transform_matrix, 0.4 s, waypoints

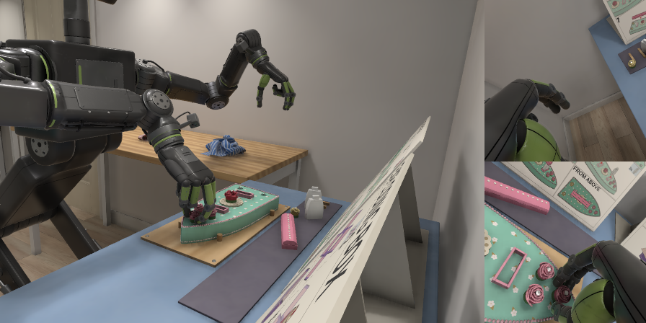R 491 -162 836, 0 0 -100, 98 -19 -1, 17, tips 14 29 124, 25 60 126, 7 62 126, -10 43 56, -22 42 51. L 471 351 1023, 0 0 -100, -100 -4 1, 74, tips 15 -2 124, 23 -89 125, 6 -93 125, -10 -40 66, -22 -39 59. Base. Camera 809 -707 1104, -37 90 -24, 92 39 6
right matrix: 0.186 0.983 -0.005 0.491 0.983 -0.186 0.003 -0.162 0.002 -0.005 -1.000 0.836; gripper: 0.017; thumb: 0.014 0.029 0.124; index: 0.025 0.060 0.126; middle: 0.007 0.062 0.126; ring: -0.010 0.043 0.056; little: -0.022 0.042 0.051
left matrix: 0.039 -0.999 -0.005 0.471 -0.999 -0.039 -0.003 0.351 0.003 0.005 -1.000 1.023; gripper: 0.074; thumb: 0.015 -0.002 0.124; index: 0.023 -0.089 0.125; middle: 0.006 -0.093 0.125; ring: -0.010 -0.040 0.066; little: -0.022 -0.039 0.059
base: 0.000 0.000 0.000

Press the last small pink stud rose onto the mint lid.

right matrix: 0.186 0.982 -0.006 0.491 0.983 -0.186 0.002 -0.162 0.001 -0.006 -1.000 0.847; gripper: 0.029; thumb: 0.015 0.025 0.124; index: 0.024 0.069 0.125; middle: 0.006 0.069 0.125; ring: -0.010 0.041 0.062; little: -0.022 0.041 0.055
left matrix: 0.194 -0.981 0.000 0.529 -0.981 -0.194 0.001 0.305 -0.001 0.000 -1.000 0.964; gripper: 0.037; thumb: 0.015 -0.021 0.124; index: 0.023 -0.073 0.125; middle: 0.006 -0.072 0.125; little: -0.021 -0.039 0.059
